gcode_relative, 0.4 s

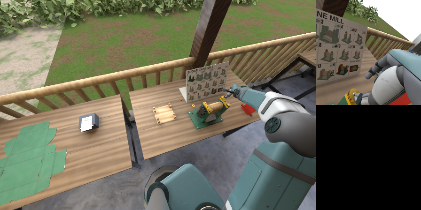R 650 409 1011, 9 23 -97, 92 36 17, 23, tips 15 21 124, 15 73 125, 6 44 74. Base. Head 60 57. Camera -25 233 1628, 27 47 -84, 86 -50 0

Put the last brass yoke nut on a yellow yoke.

G91 G1 X-0.6 Y0.5 Z2.8 A-9.5 B-7.1 C11.7 S22.4
